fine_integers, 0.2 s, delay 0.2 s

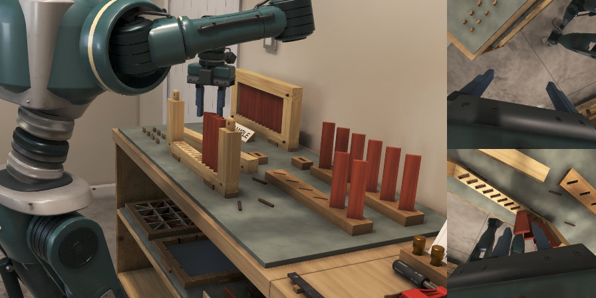R 392 -102 187, -1 0 -100, 38 -93 0, 42. L 330 363 272, 0 0 -100, -96 -27 0, 110. Base. Camera -611 -1037 484, 72 64 -27, 67 -74 4
39229,-10184,18651,-30813,-6062,79,4176,33040,36260,27174,25022,-18975,34,11000,0,0,0

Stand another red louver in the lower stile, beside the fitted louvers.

39224,-10247,19373,-30822,-6067,78,4176,33036,36263,27181,25022,-18976,36,11000,0,2,0
